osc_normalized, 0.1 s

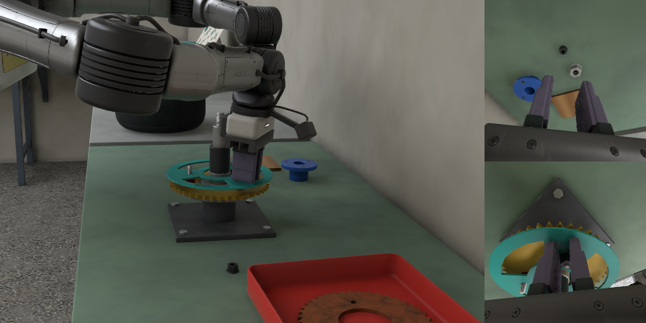R 501 -186 107, -7 3 -100, -41 -91 0, 14. L 534 45 162, 0 0 -100, -93 38 0, 30. Base. Camera 419 -1238 418, 7 96 -27, 100 -6 3

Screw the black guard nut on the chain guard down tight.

[-0.012, -0.014, 0.000, 0.000, 0.000, -0.338, 0.85, 0.000, 0.000, 0.000, 0.000, 0.000, 0.000, 0.37, 0.000, 0.000, 0.000]
